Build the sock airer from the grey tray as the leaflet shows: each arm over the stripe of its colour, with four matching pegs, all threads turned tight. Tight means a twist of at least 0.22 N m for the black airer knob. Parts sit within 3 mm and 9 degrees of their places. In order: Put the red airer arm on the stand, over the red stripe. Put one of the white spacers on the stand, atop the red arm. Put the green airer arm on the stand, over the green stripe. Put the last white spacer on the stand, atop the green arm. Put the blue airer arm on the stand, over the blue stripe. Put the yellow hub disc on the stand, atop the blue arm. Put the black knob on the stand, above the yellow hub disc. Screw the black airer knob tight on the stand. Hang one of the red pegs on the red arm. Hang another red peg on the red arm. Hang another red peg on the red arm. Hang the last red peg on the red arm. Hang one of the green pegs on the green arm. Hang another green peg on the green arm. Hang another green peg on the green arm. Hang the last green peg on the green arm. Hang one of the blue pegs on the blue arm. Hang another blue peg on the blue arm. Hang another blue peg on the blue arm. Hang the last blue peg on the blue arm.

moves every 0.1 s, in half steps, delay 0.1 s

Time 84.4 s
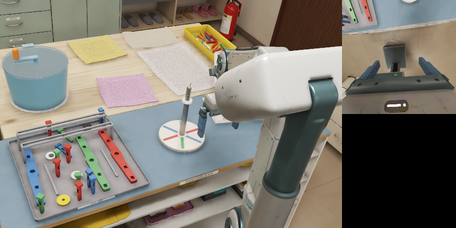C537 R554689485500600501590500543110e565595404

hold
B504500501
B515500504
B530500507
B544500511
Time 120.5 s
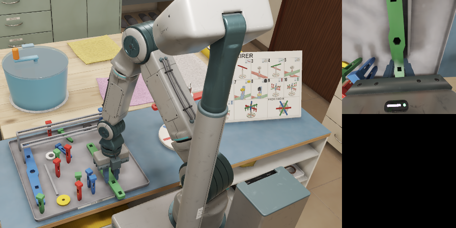C537 R475766501502600497587500550025e495623489

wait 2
R503480498
R508460497499500498500
R516442492497502495500
R526434488494502494500
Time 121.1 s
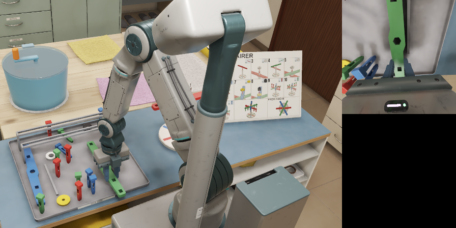C537 R476761501502600497587500550025e500618485

R536422486493502493500
R546412489491502494500
R553402504493506493500
R559396524497510495500
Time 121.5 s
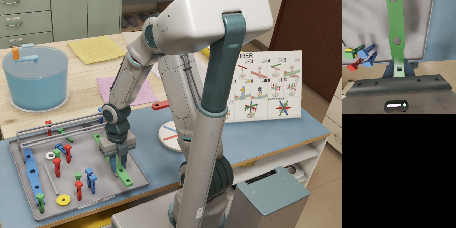C537 R483744498507599491588498548025e515606476

R561396546501516497500
R565402563503518498500
R566414576504518499500
R566422583506518501500
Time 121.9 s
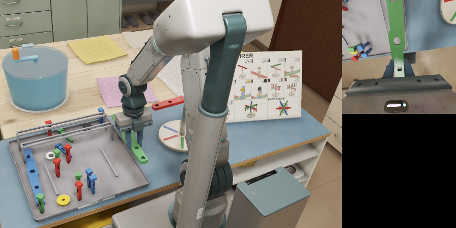C537 R495726506508599491592497540025e526600467

R569428587505520504500
R570430588505520504500
R572436592506520506500
R573442593508520505500
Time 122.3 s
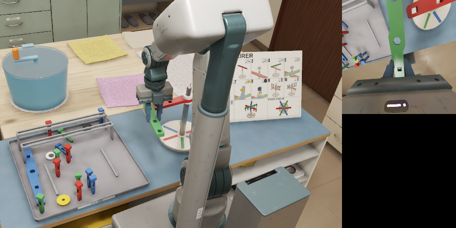C537 R511709526504600494597498525025e534598463

R579452594507520503500
R582462592507520503500
R582478585507520503500
R576490572508518502500
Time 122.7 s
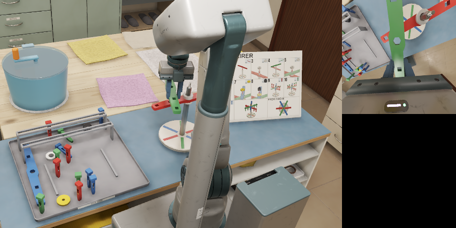C537 R527700545500600498599500511025e537600470

R561500553507514500500
R543504536504510499500
R522504519
R508502509
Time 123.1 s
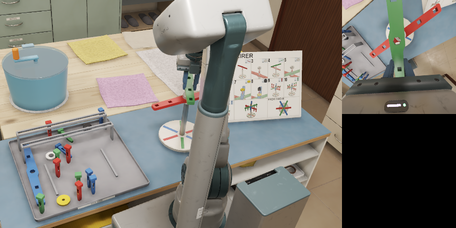C537 R539700555500600501600500501025e539602475

hold
hold
hold
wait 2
R502510499
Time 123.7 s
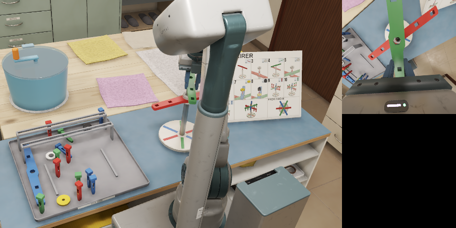C537 R539700556500600501600500502025e539602476

R504522499
R504532499
R501534502
R500528500
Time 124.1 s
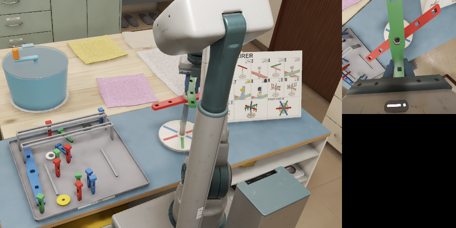C537 R540706556500600501600500502025e539603478

R500520500
R500516500
R500518500
R500524500
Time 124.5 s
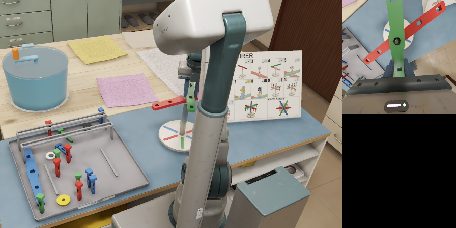C537 R540710556500600501600500502025e539604480

R500530500
R500530500
R500526500
R500516500
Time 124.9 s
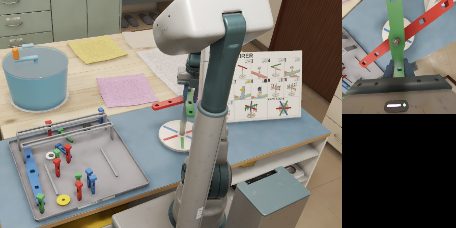C537 R540716556500600501600500502025e538605483

hold
hold
hold
R500500500500500500511
hold
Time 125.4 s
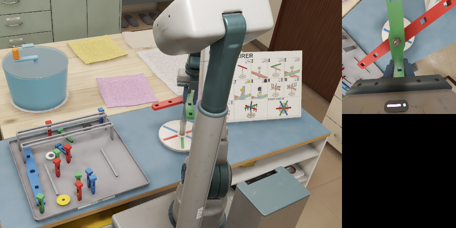C537 R540716556500600502600500502026e538605483

hold
R500500500
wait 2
R499490498
R497478495500504500500
R491464489500508500500
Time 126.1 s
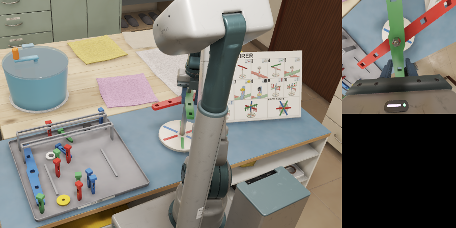C537 R540715556500600502600500501036e538605482

R486454483500512500540
R482452480500514500540
R480456480500512500540
R465468480498502501526
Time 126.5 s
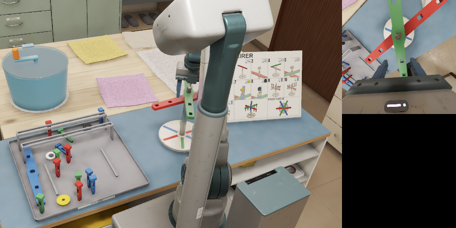C537 R537707553500600502600500494076e538602476

R448480479499490503500
R427496476498474504500
R410506475498460504500
R392520473497446507500
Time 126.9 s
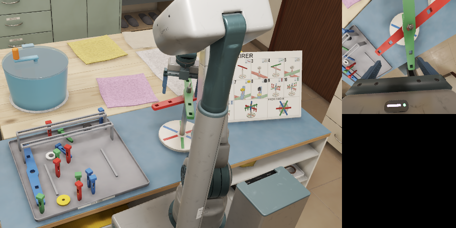C537 R525703548498600501600502504102e535600471

R380530473498436508500
R377536473497432507500
R374538475497430507500
R375540477495428508500
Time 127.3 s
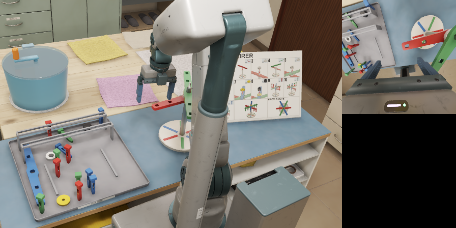C537 R500709543494600497588506547102e530603476

R378542477495428508500
R378544477496430505500e460536555
R378544477496432505500
R379546476495434503500
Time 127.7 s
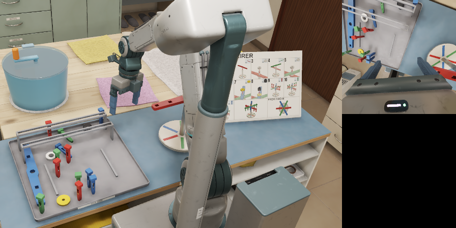C537 R478717538493599491558511580102e523608484

R382546477495436503500
R381548475495440503500
R381550475497444502500
R384552476497448502500
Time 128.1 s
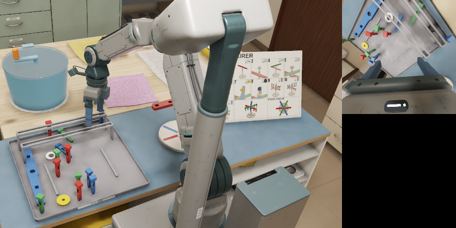C537 R450728533498599485511516598102e507623497

R387554474497454502500
R400552475498466501500
R410548475500476500500
R432538480500486500500
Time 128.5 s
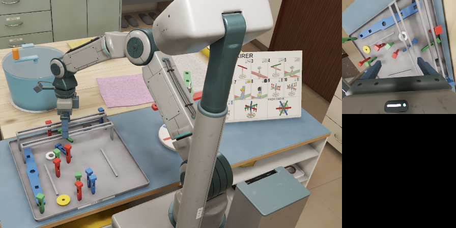C537 R427739527503598483482518597102e491638501

R452530486
R477516494
R491506497
hold
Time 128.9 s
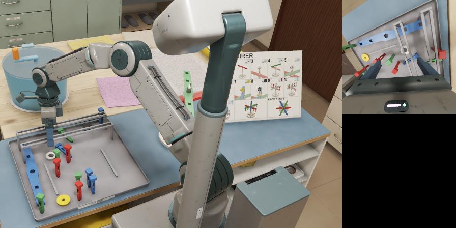C537 R419744525504598483477518596102e486643501

hold
hold
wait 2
R498520497500498500500
R495542492
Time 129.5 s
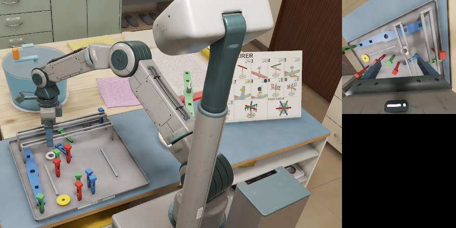C537 R419745525503598483478518596102e486644501

R497566488
R500576486
R503572486
R501558490
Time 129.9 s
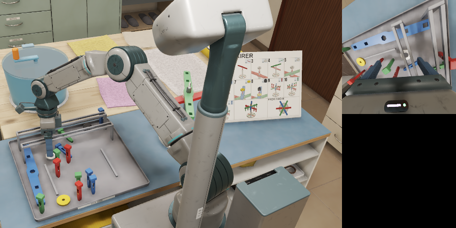C537 R418756522504598483477518596102e483649502

R500540493
R501528494
R501516497
hold
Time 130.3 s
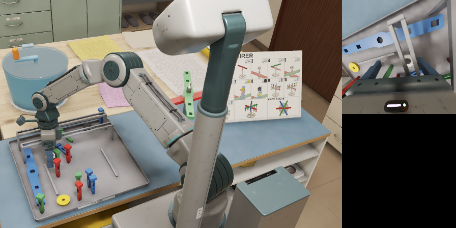C537 R418766520504598483477518596102e480654503

hold
hold
hold
hold
R503494493489500498500
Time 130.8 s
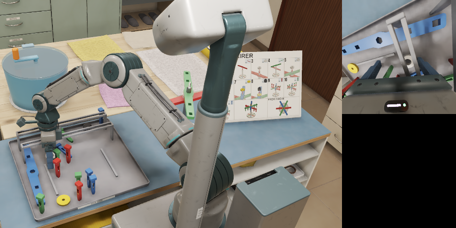C537 R418767520504598483477518596102e480654503

R506488487478500495500
R507488488475500495500
R504488488478500495500
R503492493486500497500
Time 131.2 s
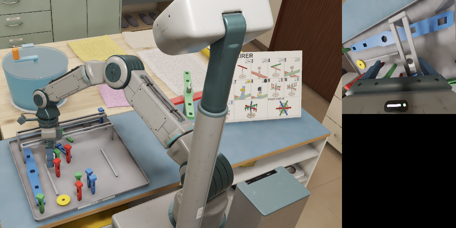C537 R419764518507595468478533592102e482659507

R501494497
R501496502499500498500
R499494503
R500488507
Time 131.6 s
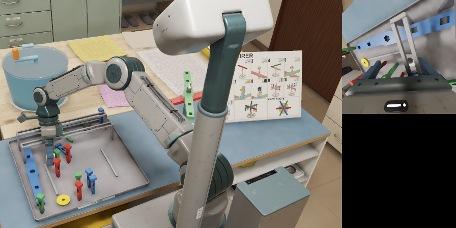C537 R419763518508594466478535591102e482659507

R498478511
R497462517
R496448519
R495436525
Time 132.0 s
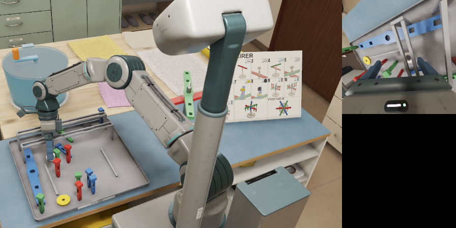C537 R419756521508594466478535591102e483657507

R493432526
R495440522
R497452517
R498472511
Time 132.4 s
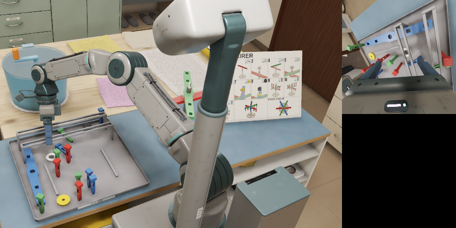C537 R417744526508594466478535591102e484654506

R498488504
hold
hold
hold
hold
